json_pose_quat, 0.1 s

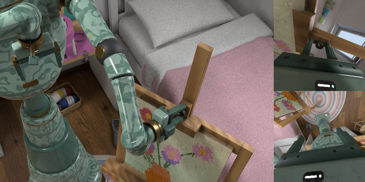R 282 38 1546, 0 0 -100, 0 -100 0, 110. L 546 403 1400, -24 94 -26, -21 21 95, 42. Camera 1055 -40 2407, -52 28 -80, 46 89 1
{"right": {"position": [0.282, 0.038, 1.546], "rotation": [0.000, -1.000, 0.000, 0.001], "gripper": 0.110}, "left": {"position": [0.546, 0.403, 1.400], "rotation": [0.028, 0.159, -0.777, -0.608], "gripper": 0.042}}

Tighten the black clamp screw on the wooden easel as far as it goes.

{"left": {"position": [0.546, 0.404, 1.400]}}
